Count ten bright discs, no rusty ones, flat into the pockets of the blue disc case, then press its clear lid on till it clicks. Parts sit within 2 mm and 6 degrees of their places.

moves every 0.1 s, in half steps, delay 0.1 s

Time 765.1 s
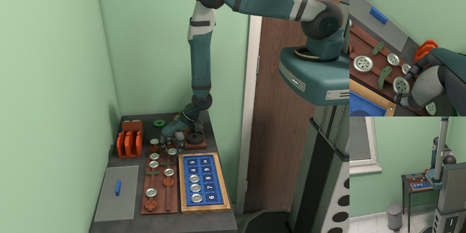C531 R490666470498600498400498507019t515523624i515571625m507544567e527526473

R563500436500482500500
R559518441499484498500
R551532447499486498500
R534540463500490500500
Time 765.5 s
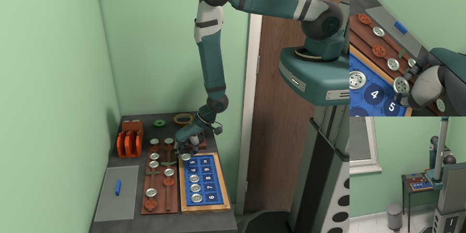C531 R503665458498600498400498495019t515523624i516571625m507544567e527525464

R516538480500494500500
R507522492
R503506496
hold
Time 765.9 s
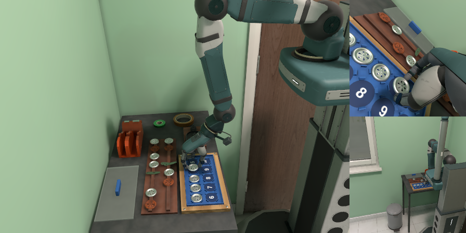C531 R508672453499600498400499490019t515523624i516571625m507544567e525532459

hold
R499504498t500504500i500496500
R499508498t500501500i500499500
R499506498t500499500i500501500
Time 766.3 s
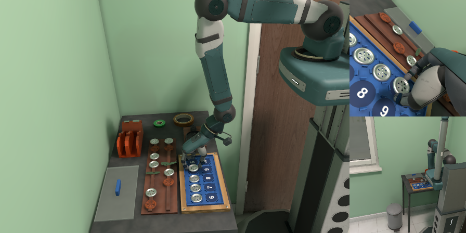C531 R508672453499600498400499490020t515523624i515571625m507544567e525533459

Rt500497500i500503500
R499490498503498501500t500495500i500505500
R494478497503494501500t500495500i500505500m500500503
R479466495505490502500m500500505
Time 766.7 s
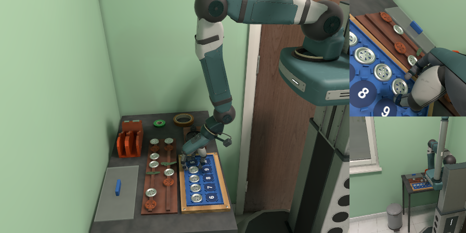C531 R508672452499600499401498489024t515520624i515574626m507544567e525533458

R463462495508488502500m500500506
R449470494510488501500
R442484493510488501500m500500503
R440496494510486501500
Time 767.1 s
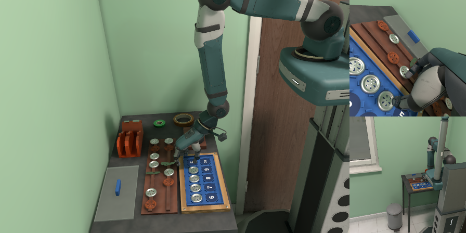C531 R501666451497600504402498481029t515517624i515577626m507544573e527525458

R443508495510486501500
R451518495508488502500
R463526495508488502500
R480526497505492502500
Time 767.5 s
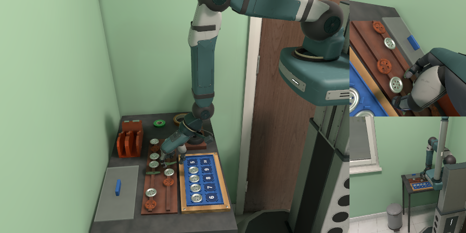C531 R488667450495599511404499472029t515516624i515578626m507544574e527527458

R492520498504496503500
R497510499
hold
hold
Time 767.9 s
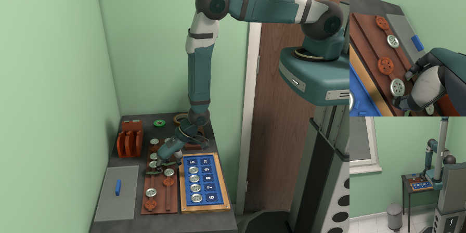C531 R486671450494599514405499467029t515516624i515578626m507544574e526532457

hold
R502514499500500500500t500505500i500495500
R502524499
R500518500t500505500i500495500
R500506500t500504500i500495500
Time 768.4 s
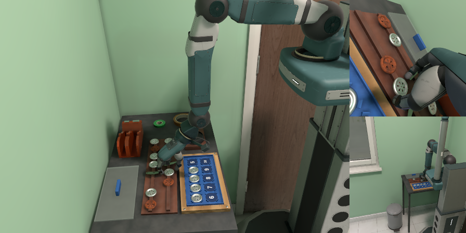C531 R486674450494599514405498467024t515519624i515574626m507544574e525534457

Rt500504500i500495500
Rt500501500i500498500
Rt500504499i500495499m500500498
Rm500500497
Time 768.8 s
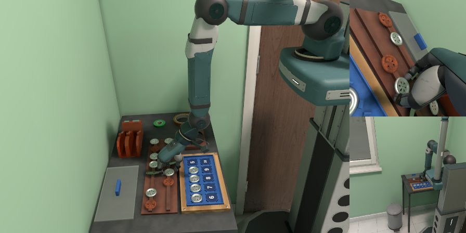C531 R486675450494599514405498467021t515522625i515572626m507544574e525535457

Rt500506499i500493499m500500497
Rm500500497
Ri501494499m500500497
R501492502m500500497
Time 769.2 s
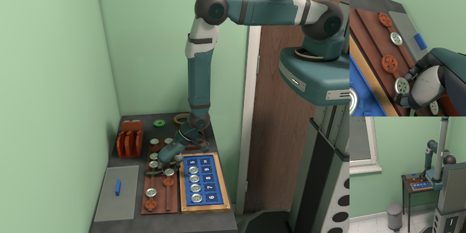C531 R486675450494599514406498467020t515522624i515570626m507544571e525535457

R504482503
R514468508500502500500m500500498
R525456516500504500500
R539460525500504500500
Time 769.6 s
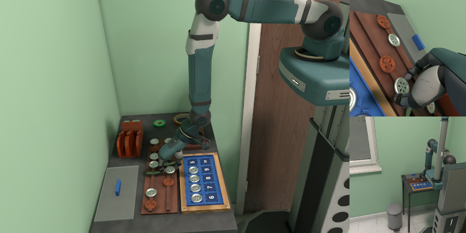C531 R487671451494599514405498468020t515522624i515570626m507544568e526531458

R549472530500506500500
R555486534500508500500
R556498535500508500500
R555516534501508497500
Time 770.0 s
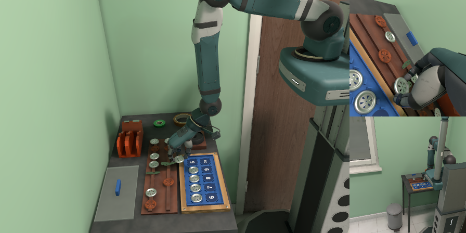C531 R497664456494599514404498472020t515522624i515570626m507544567e528524461

R549528530501506497500
R533536523500504500500
R518536513
R507522505500502500500
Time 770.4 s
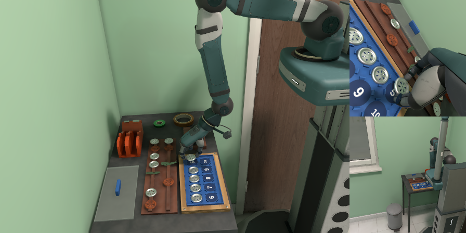C531 R507669463495599514403499477020t515522624i515570626m507544567e526530465

hold
R501500502
hold
Rt500505499i500496499
R498504501t500502500i500499500
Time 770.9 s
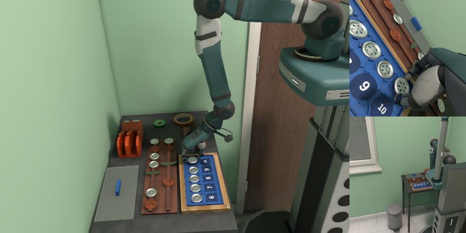C531 R508672463495599514403499477020t515522624i515570626m507544567e525533466

R498508501t500499500i500501500
R500508500t500496500i500503500
R500500500t500495500i500505500
R498488501498502501500t500493500i500507500m500500503
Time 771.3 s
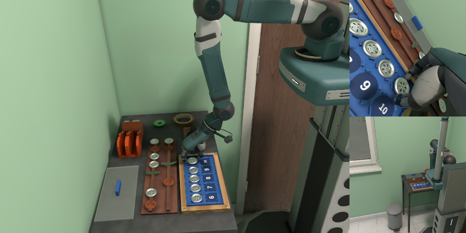C531 R508673463495599514403499477023t515520624i515572626m507544567e525534466

R494478501496506500500t500496500i500505500m500500505
R479466503488516502500m500500506
R461460503480526502500t500501500
R446464502479530503500m499500503
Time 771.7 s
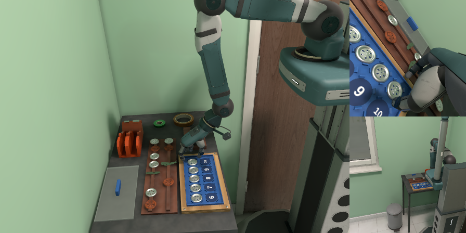C531 R506669463495599510401497483031t515515624i515578626m507544571e526529466

R440474503477530504500
R436484503477530504500
R436492503476530502500
R436498503476528502500
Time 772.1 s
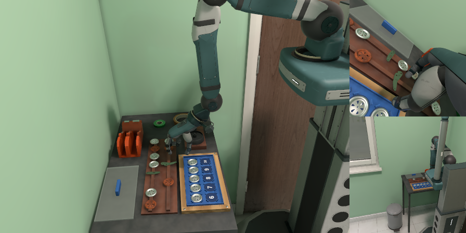C531 R493663463494600494400494507030t515516624i515578626m506543574e527524468

R436504503477528504500
R437514502477528504500i500499500
R442520502477528504500
R454528503480524504500
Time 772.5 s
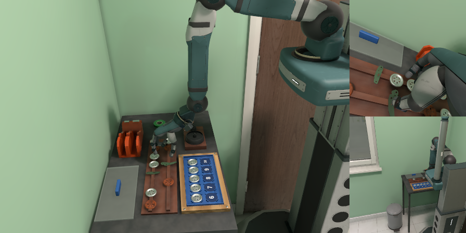C531 R479664463489597478404496529030t515516624i515578626m506543574e526528469

R468530504482520505500
R481526503490514503500
R492520502
R498512501500500500500
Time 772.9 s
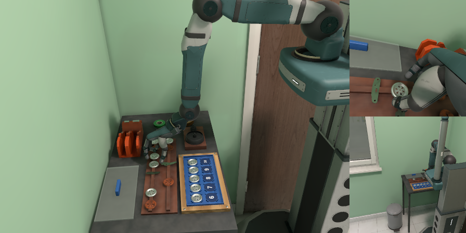C531 R471670463483593468410499544029t515516624i515578626m506543574e524536470

hold
hold
hold
R499512503t500505500i500494500
R499522503
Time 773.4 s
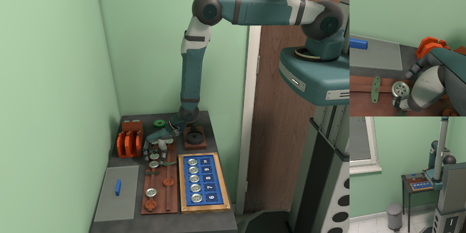C531 R471671463483593468410499544029t515516624i515578626m506543574e524537470

R501518502i500494500
R500506500t500504500i500494500
Rt500504500i500494500
Rt501500500i500498500
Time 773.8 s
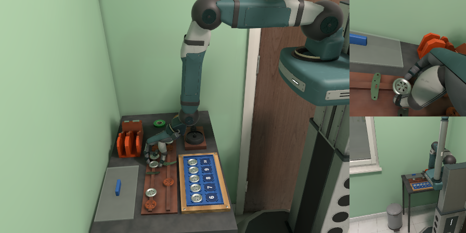C531 R471675463483593468410499544022t515521624i515572626m506543574e523541470

Rt501504499i501495498m500500499
Rt501505499i501494498m501500497
Rt500507499i500493499
Rm500500497
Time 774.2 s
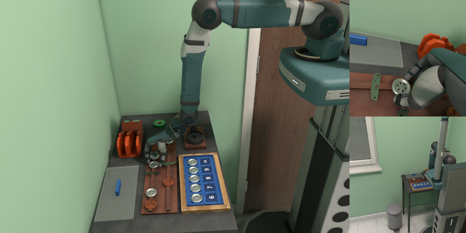C531 R471675463483593468410499544020t515521624i516569625m506544573e523541470

Rm500500497
R500492500m500500497
R504482498m500500497
R513466491
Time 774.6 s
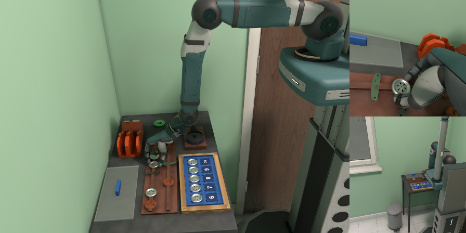C531 R471674463483593468410499544020t515521624i515569626m506544569e524540470

R523454480500496500500
R542450461500492500500
R561452444500488500500
R572462436500484500500
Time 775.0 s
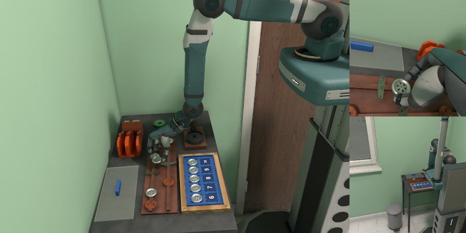C531 R476665459484593468409498541020t515521624i515569626m506544567e525531467

R576474431500482500500
R577486428499482498500
R579494427499480498500
R578500425500478500500
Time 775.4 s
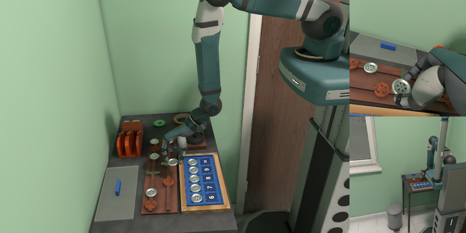C531 R492659445488593466404498529020t515521624i515569626m506544567e528523458

R578508425500478500500
R579518427497478499500
R575528429497478499500
R565538439500478500500
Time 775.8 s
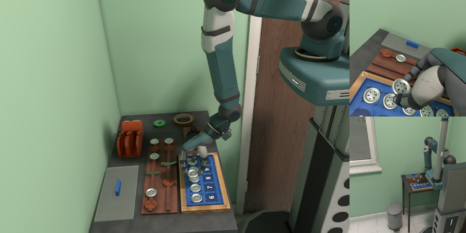C531 R509660430493593465401498513020t515521624i515569626m506544567e530526445

R551546452500482500500
R533546468499490498500
R518538483499494498500
R507522492
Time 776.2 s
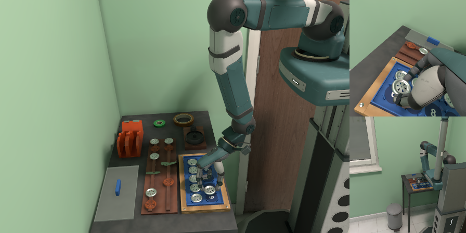C531 R520669420498593464400499501020t515521624i515569626m506544567e532536434

hold
Rt499506499i501494499m500501499
hold
R500500500t499505499i501496499m500500499
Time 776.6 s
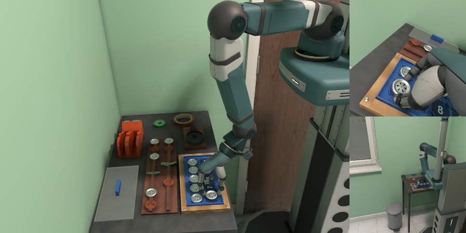C531 R521672419499593464400499500020t515521624i515569626m506544567e532539433

R500504500t500501500i500498500m500499500
R500508500t501499500i500501500m500499501
R500506500t501497500i500503500
R500500500t501495500i500505500
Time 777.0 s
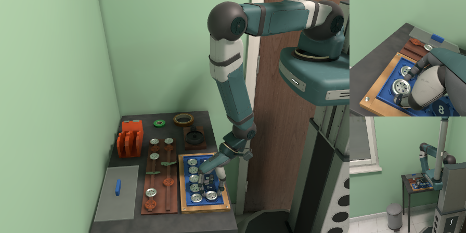C531 R521673419499593464400499500021t514521624i515570626m506543567e532540432

R502490499t501492500i500509499m500500503
R497478499503498501500t501492500i500506500m500500505
R479464500505496502500t500493500m500500505
R458454502510496501500t500499500m500500504
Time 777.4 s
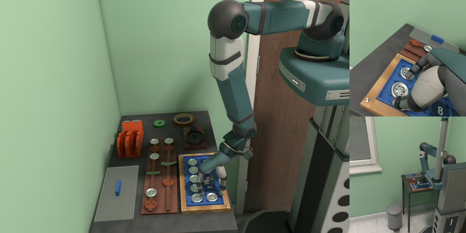C531 R521671419499593465400499499031t515514624i515578625m506543570e532537433

R431456508512498500500t500503500i500499500
R411464512512500500500t500504500
R399476515510500501500
R395486516510500501500
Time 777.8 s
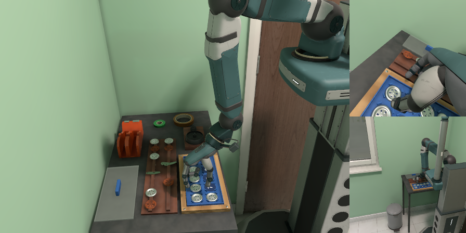C531 R507662420499596471400498497031t515514624i515578626m506543574e533525438

R395498516512498500500m500500501
R395508516512498500500
R406518515510498501500
R421526514510496501500
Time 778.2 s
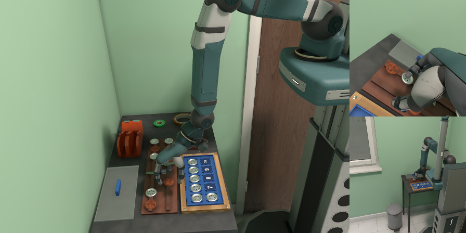C531 R482662424499598480400498496030t515515624i515578626m506543574e530527445

R444532510510494501500
R463532507509492500500
R481528506
R493520504
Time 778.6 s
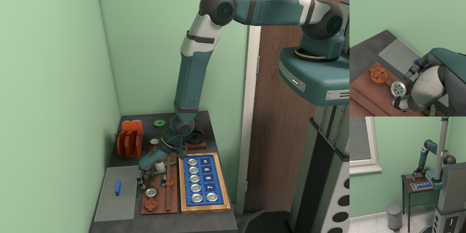C531 R472668425500599486400499491030t515515624i515578626m506543574e528534447

R499512503
hold
hold
hold
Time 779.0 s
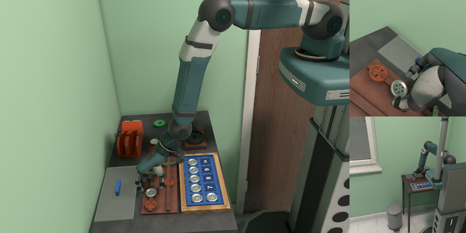C531 R471671426500599487400499491030t515515624i515578626m506543574e527537447

R500512500t500505500i500494500
R499522498
R500518500i500494500
Rt500504500i500493500
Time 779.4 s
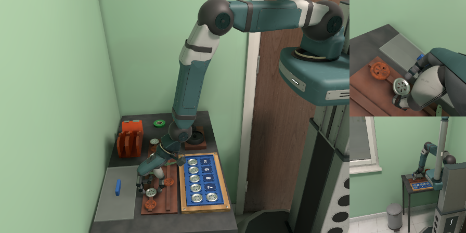C531 R470674426500599487400499491024t516519624i515573626m506543574e527539447

Rt499504500i500493500
R502500499t499500500i500498500
Rt500503499i501495498m500500499
Rt501505499i501494498m500500497
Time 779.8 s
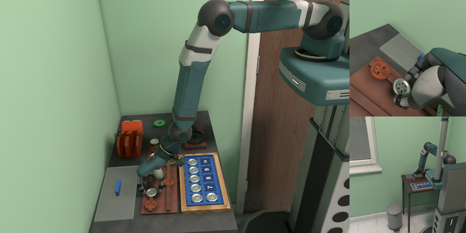C531 R471674426500599487400499491022t515520625i515570626m506543574e526540447

Rt501507499i501493499
Rm500500497
R500498500m500500497
R500492500m500500497
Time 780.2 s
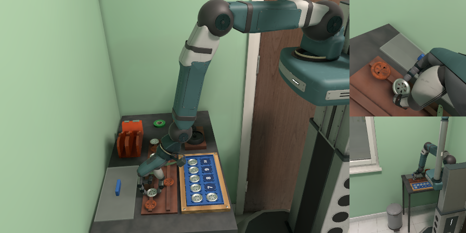C531 R471674426500599487400499491020t515520624i515568626m507543571e527540447

R503484501
R515466503m500500497
R531454503500498500500
R552452503
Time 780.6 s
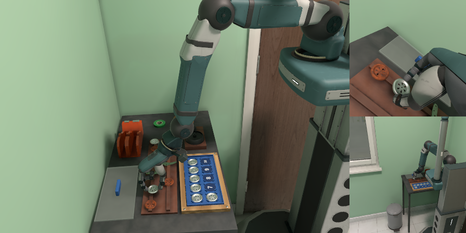C531 R473669426500599487400499490020t515520624i515568626m507543568e527536447

R571458504500496500500
R583470505500496500500
R587482505500496500500
R590492506500496500500
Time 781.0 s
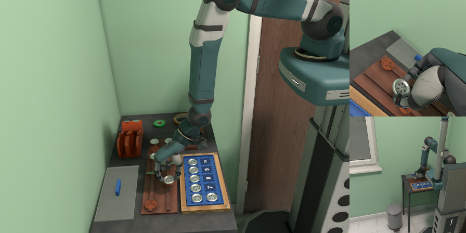C531 R489661427500599487401498488020t515520624i515568626m507543567e530524446

R590500506499496498500
R589510504501494497500
R587520505502494499500
R578532505500494500500
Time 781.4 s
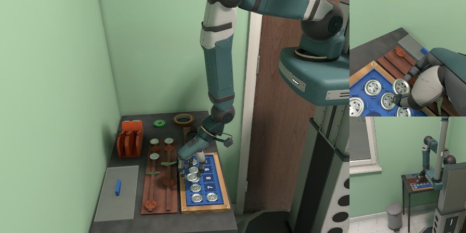C531 R508662429500599487401498484020t515520624i515568626m507543567e532522443

R566540505500496500500
R545542503500496500500
R522538499
R508524498
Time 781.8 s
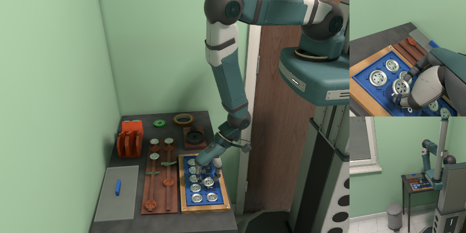C531 R520670430500599487402498481020t515520624i515568626m507543567e530531440

R502508499499500498500
hold
hold
R503504501500500500500t501505499i500496499m500501500
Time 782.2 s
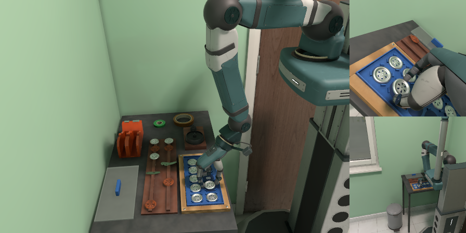C531 R521672430501599487402499481020t515520624i515568626m507543567e530535439

R503508501t500502500i500499500m500501500
Rt500499500i500501500m500499500
Rt500496500i501503500m500499500
R501490502t500495500i501505500
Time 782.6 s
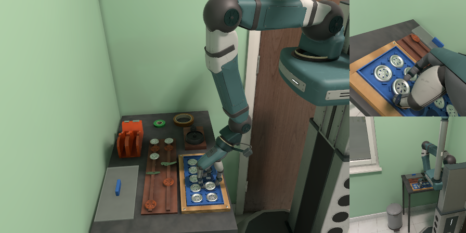C531 R521673430501599487402499481022t515520624i515570626m507543567e530536439

R501478506t500492500i500510499m500500503
R490464515501504502500t500495500i500507499m500500505
R473454526503508501500t499500500i499504500m500500506
R454454541502512499500t500502500
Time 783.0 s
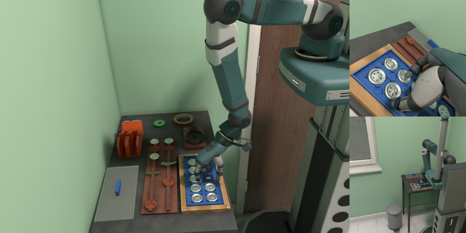C531 R519667432500599487402498483032t515513624i516578625m507543570e530531441

R438460554503516501500m500501503
R431470561503516501500t500501500i500499500
R428478564504516500500t500501500
R427486567504516500500
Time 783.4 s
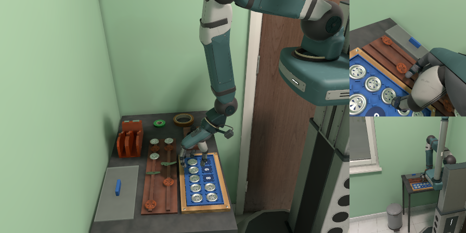C531 R506660443499599489400498494031t515515624i515578626m507544574e530521452

R426492568503516501500
R426498568503516501500
R426504568503514501500
R427512567504512500500
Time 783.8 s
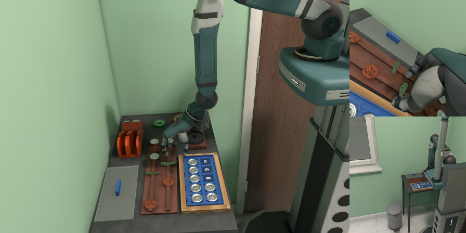C531 R490658457498600491400498506030t515516624i515578626m507544574e529519463

R431518565504510500500
R435526561503508501500
R445534553503508501500
R460536540
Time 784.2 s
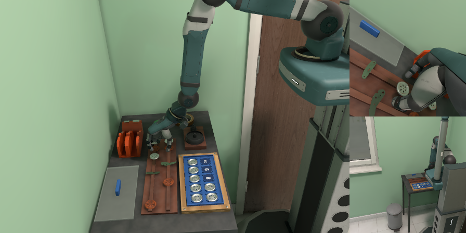C531 R475663470498600494401499513030t515516624i515578626m507544574e527525472

R475534525503502501500
R487528514
R495520507
R499512503
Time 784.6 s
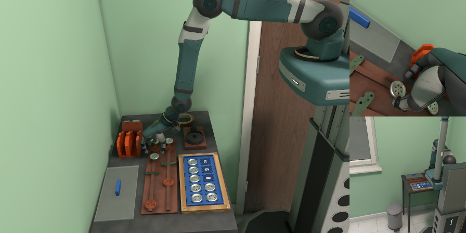C531 R470670474498600495401499514030t515516624i515578626m507544574e525533475

hold
hold
hold
R500512500t500505500i500494500
R500522500
